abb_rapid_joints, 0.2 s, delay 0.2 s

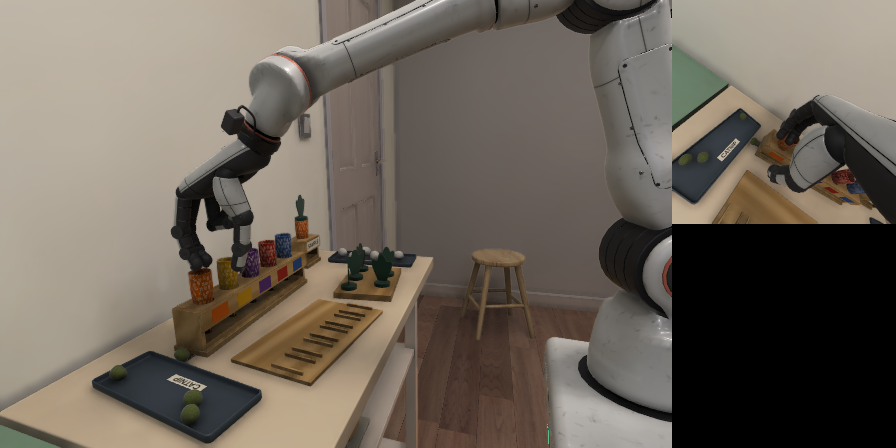R joints -16 9 99 -23 42 9, 669 169 938, 0 0 -100, 100 8 0, 52, tips 21 30 177, 33 102 178, 9 103 178, -14 57 93, -31 55 84. Torso joints 356. Base. Camera 227 621 1103, 44 -88 -19, -90 -44 -4
MoveAbsJ [-16.1,8.9,99.2,-23.1,41.6,8.6], vmax, fine, tool0;
g_MoveTo 51.6;
Set_thumb [21.4,29.8,176.9];
Set_index [33.5,102.5,177.9];
Set_middle [9.0,103.0,178.4];
Set_ring [-13.7,57.4,93.3];
Set_little [-30.5,55.5,83.9];
Set_torso [356.4];
Set_base [0.0,0.0,0.0];

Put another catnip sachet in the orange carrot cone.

MoveAbsJ [-24.8,10.7,104.5,-32.7,36.9,27.1], vmax, fine, tool0;
g_MoveTo 53.1;
Set_thumb [21.5,28.9,177.0];
Set_index [33.5,103.2,177.9];
Set_middle [9.0,103.6,178.4];
Set_ring [-13.8,57.4,93.6];
Set_little [-29.9,55.5,84.2];
